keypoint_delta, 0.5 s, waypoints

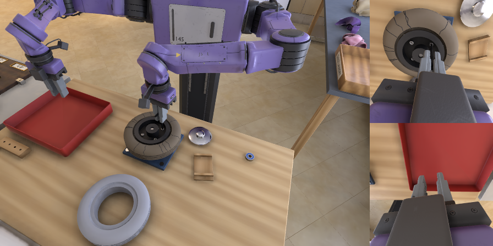R -429 466 573, 0 100 0, -98 0 21, 25. L -71 494 485, 0 100 0, 87 0 -49, 8. Base. Camera 637, 1 73 68, 100 -2 0

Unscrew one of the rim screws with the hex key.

R500500500 L505499500487500530510500471 B500500500
